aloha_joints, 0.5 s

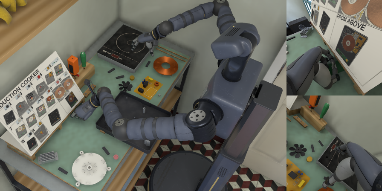R joints 98 58 -107 114 57 -57 61, 548 -223 1023, 0 0 -100, 99 14 0, 96, tips 15 -12 123, 21 106 124, 4 106 125, -13 107 122, -28 104 102. L joints 63 20 -90 61 26 -77 144, 691 212 834, 43 -9 -90, -21 -98 0, 3, tips 18 -34 106, 20 -58 108, 7 -45 62, -10 -42 56, -22 -42 51. Torso joints 758. Base. Camera 24 934 2253, 24 -57 -79, -87 -48 8
[1.099, 0.348, -1.567, 1.064, 0.454, -1.346, 2.518, 0.03, 0.018, -0.034, 0.106, 0.020, -0.058, 0.108, 0.007, -0.045, 0.062, -0.010, -0.042, 0.056, -0.022, -0.042, 0.051, 1.706, 1.009, -1.867, 1.998, 0.998, -0.989, 1.058, 1.00, 0.015, -0.012, 0.123, 0.021, 0.106, 0.124, 0.004, 0.106, 0.125, -0.013, 0.107, 0.122, -0.028, 0.104, 0.102, 0.758, 0.000, 0.000, 0.000]

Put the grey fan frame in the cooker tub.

[1.086, 0.461, -1.583, 1.236, 0.420, -1.314, 2.487, 0.00, 0.018, -0.038, 0.103, 0.020, -0.050, 0.103, 0.007, -0.045, 0.062, -0.011, -0.043, 0.055, -0.021, -0.041, 0.051, 1.706, 1.009, -1.867, 1.998, 0.997, -0.990, 1.059, 1.00, 0.015, -0.012, 0.123, 0.021, 0.106, 0.124, 0.004, 0.106, 0.125, -0.013, 0.107, 0.122, -0.028, 0.104, 0.102, 0.758, 0.000, 0.000, 0.000]
